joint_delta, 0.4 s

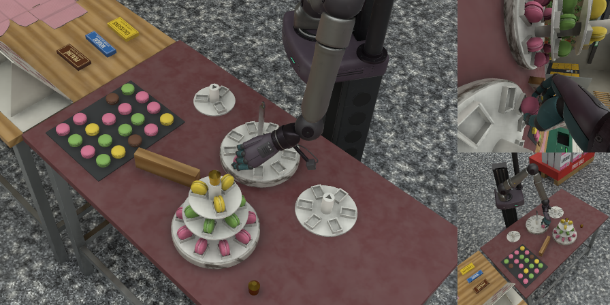R joints -78 55 -10 107 100 -48 -84, 366 323 65, 38 -60 -71, 84 54 -1, 23, tips 15 21 124, 15 72 125, 6 45 63, -10 42 56, -22 42 51. Torso joints 752. Base. Camera 665 1454 1439, -15 -64 -75, -98 22 1

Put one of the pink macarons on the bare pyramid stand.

R501513501493499500507485t501512498i501489498m500499500r500500500l500500500 B500500500
